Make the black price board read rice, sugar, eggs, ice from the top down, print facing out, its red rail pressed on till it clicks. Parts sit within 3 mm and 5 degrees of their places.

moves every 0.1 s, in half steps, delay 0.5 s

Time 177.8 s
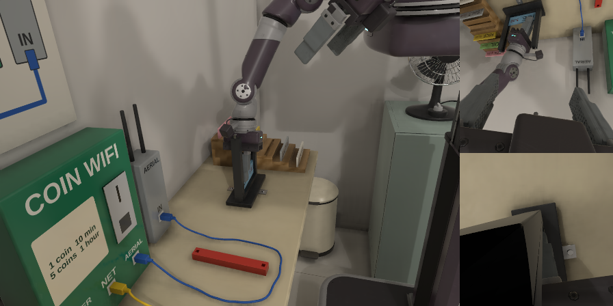C524 R500606442492597475405500531005e543496475 L536521399449573546431498427094e575413391

hold
R501484502
R501460502
R501434502
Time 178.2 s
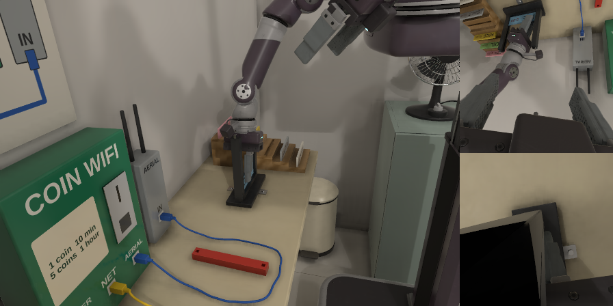C524 R500606442492597475405500531024e543496475 L536521399449573546431498427094e575413391

R503414501
R503400501
R503396501
R502398503
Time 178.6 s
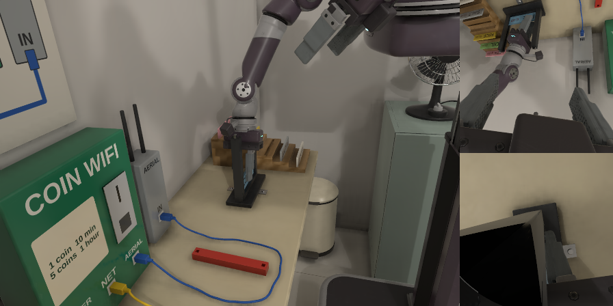C524 R500604442492597475405500531024e543494475 L536521399449573546431498427094e575413391

R502398506
R497416525
R490446559497500499500
R485476585
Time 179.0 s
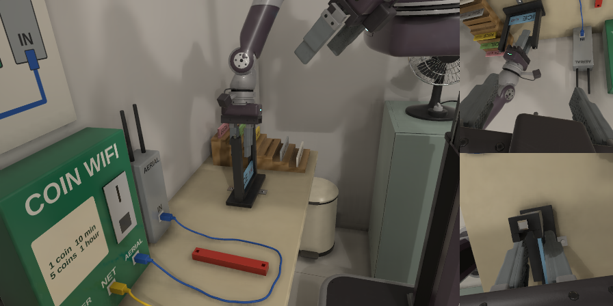C524 R500587442491596475405499531024e542476474 L536521399449573546431498427094e575413391

R481494597497500499500
R480504600496500500500
R480506600
R482508599497500502500
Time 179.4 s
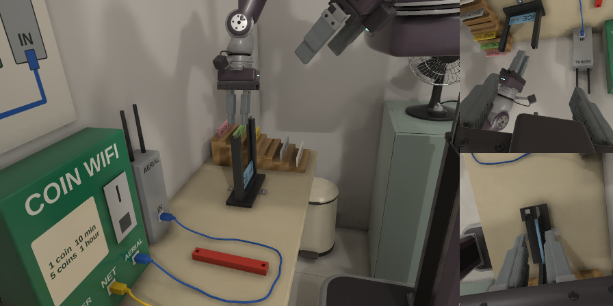C524 R499565446491596475405499531024e544458477 L536521398449573546431498427094e575413391

R484508598497500502500
R484506598497500502500
R482508599
R482522592498500501500
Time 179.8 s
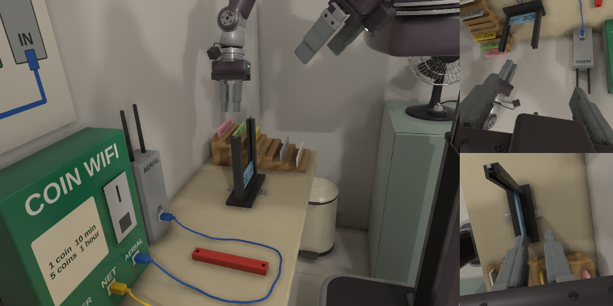C524 R494565467491596472405500531024e541455491 L536521399449573546431498427094e575413391

R487542577498500501500
R492554555498500501500
R498554527
R503538508
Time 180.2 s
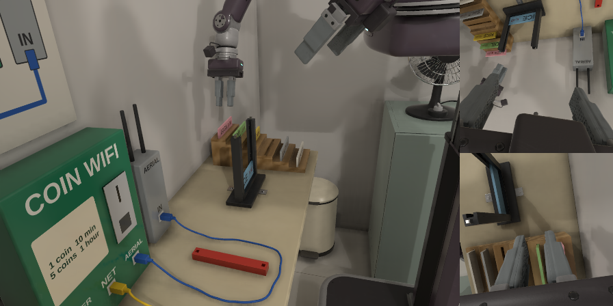C524 R489566488490595469405500531024e539459505 L536521399449573546431498427094e575413390

R502516499
hold
hold
hold
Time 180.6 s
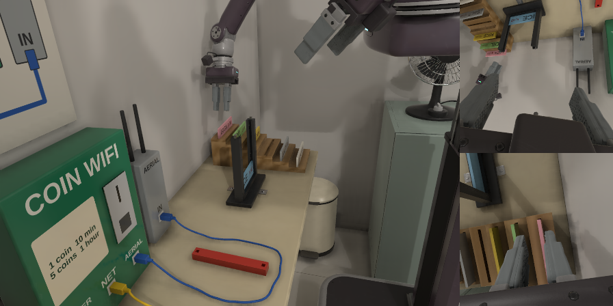C524 R485576503490594467405501530024e537470517 L536521399449573546431498427094e575413390

R498518497
R495538492
R498544494
R501542497
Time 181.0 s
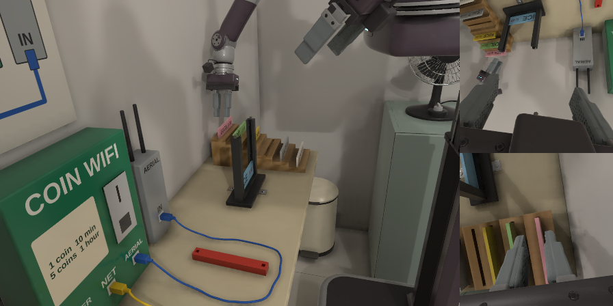C524 R485580503490594468405500530024e537475517 L536521399449573546431498427094e575413391

R503530501
R503516501
hold
R501500502
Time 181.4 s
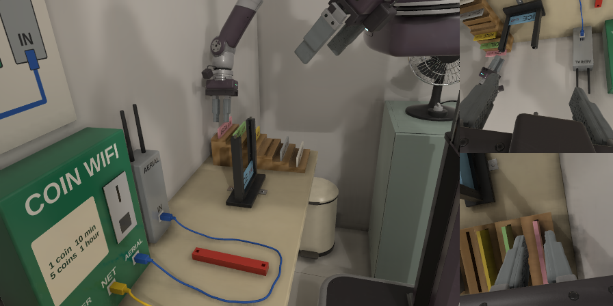C524 R484585502490594468405500530024e536479517 L536521399449573546431498427094e575413391

hold
R503498501500500500476
hold
hold
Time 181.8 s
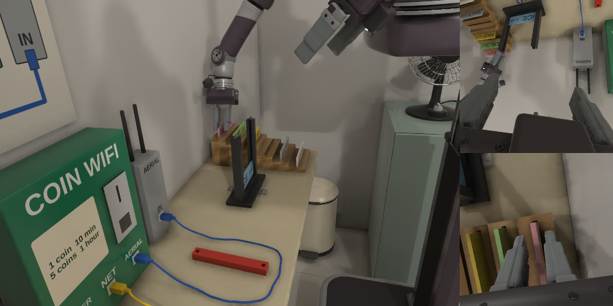C524 R484591502490594468405500530024e536486516 L536521399449573546431498427094e575413391

hold
hold
hold
R503478501
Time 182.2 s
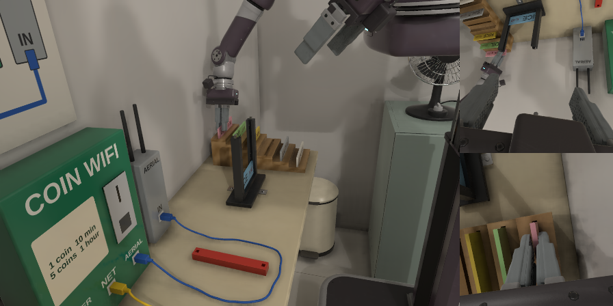C524 R484591502490594468405500530005e536487516 L536521399449573546431498427094e575413390

R503454501
R503428501
R503410501
R504400495
R507400484
R511414458
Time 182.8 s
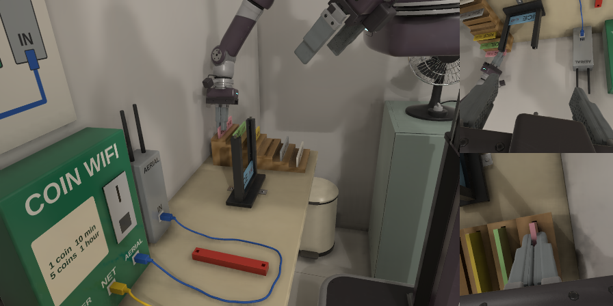C524 R484590502490594468405500531005e536485516 L536521399449573546431498427094e575413391

R519438429
R524466407502500499500
R526488399
R527498396502500499500
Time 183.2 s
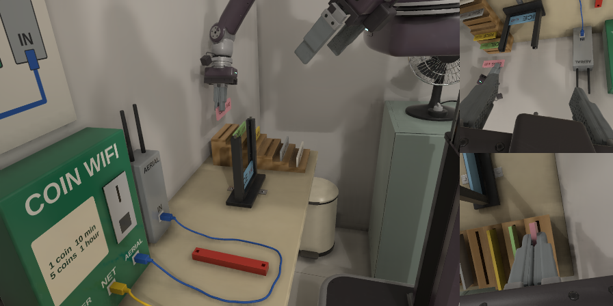C524 R484572502489594468405499531005e537468516 L536521399449573546431498427094e575413390

R525500397
R526500399500500500500
R529500399500500500500
R529498399502500499500
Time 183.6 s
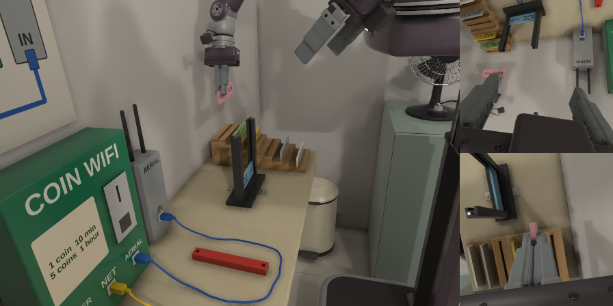C524 R488558487490594469405500531005e541453507 L536521399449573546431498427094e575413390

R527500405
R521512428
R514524458
R505516482
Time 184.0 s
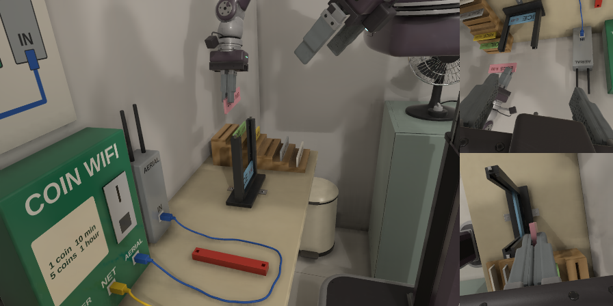C524 R494559464490595470405500531005e543451492 L535521399450573546431498427094e575413391

R502504499
hold
hold
R504506502
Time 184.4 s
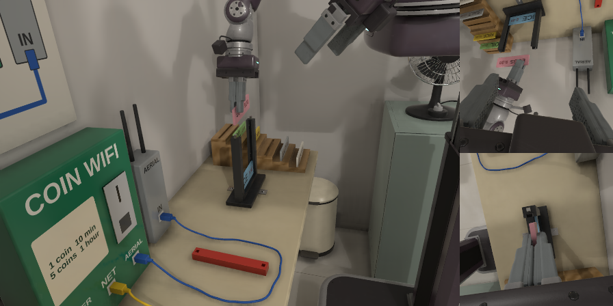C524 R500560444491595471405500531005e546453479 L536521398449573546431498427094e575413391

R502514503
R499512503
R501508502
R503508501
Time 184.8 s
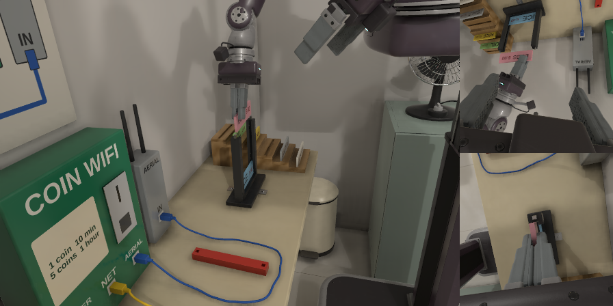C524 R500562442491595471405500531005e546455477 L536521399449573546431498427094e575413391

R502508499
R502514499498500501500
R503526501495500503500
R503548501493500504500
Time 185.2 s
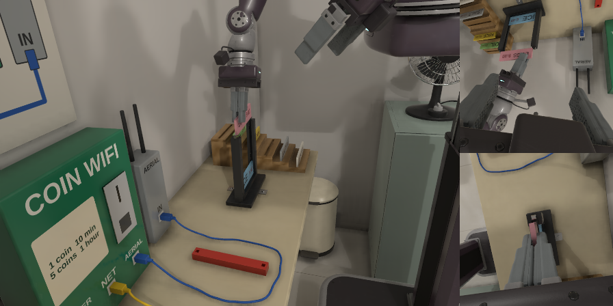C524 R500565442491595471405500531005e545457477 L536521399449573546431498427094e575413391

R503568501
R503582501498500501500
R503586501
R503576501
